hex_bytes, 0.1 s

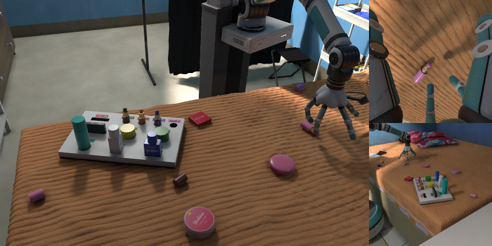R 503 681 937, 0 100 0, -98 0 -20, 130, tips 0 -124 123, 112 -36 129, 32 44 148, -24 33 146, -104 -34 136. Base. Camera 1398, 0 59 81, 100 -1 0

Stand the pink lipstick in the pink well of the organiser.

8008008008008008001C58008008008008008008348487F680080080084B81C823800800800
